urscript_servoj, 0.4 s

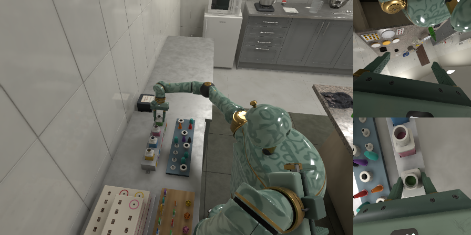R joints 100 76 -96 64 -94 100 -122, 491 -545 907, 11 39 -91, 97 -25 1, 46. L joints 118 5 8 83 -132 -144 32, 183 263 1436, -84 -25 -48, -5 -84 54, 110. Torso joints 257. Base. Camera 483 421 1846, -8 -72 -69, -99 11 0
servoj([1.7442, 1.3219, -1.6719, 1.1101, -1.6343, 1.7403, -2.1209]) # right
rq_move(149) # right
servoj([2.0591, 0.0795, 0.1472, 1.4479, -2.2978, -2.5188, 0.5523]) # left
rq_move(0) # left
set_torso([0.257])
set_base([0.000, 0.000, 0.0000])

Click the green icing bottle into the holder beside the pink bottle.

servoj([1.7491, 1.3187, -1.6723, 1.1035, -1.6383, 1.7502, -2.1257]) # right
rq_move(103) # right
servoj([2.0558, 0.0787, 0.1464, 1.4494, -2.2972, -2.5203, 0.5526]) # left
set_base([0.000, 0.000, 0.0006])
